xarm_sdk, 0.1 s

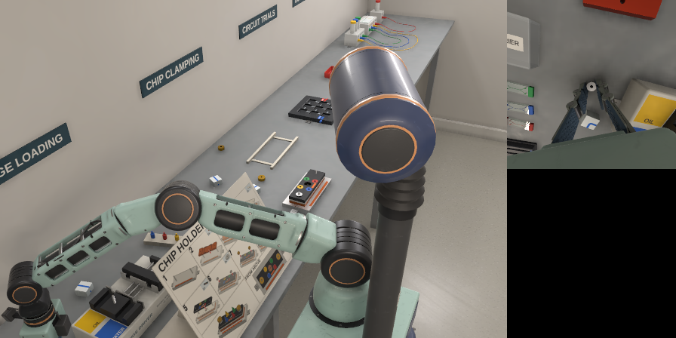R 580 364 21, 0 0 -100, 50 -86 0, 20. Base. Camera -181 737 1011, 42 -73 -55, -88 -48 -4
arm.set_servo_cartesian([580.3, 363.6, 21.1, 180.0, 0.3, 30.3])
arm.set_gripper_position(125)
base.move(0.0, 0.0, 0.0)

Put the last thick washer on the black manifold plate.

arm.set_servo_cartesian([580.5, 363.2, 27.7, 180.0, 0.3, 30.3])
arm.set_gripper_position(99)
base.move(0.0, -0.2, 0.0)
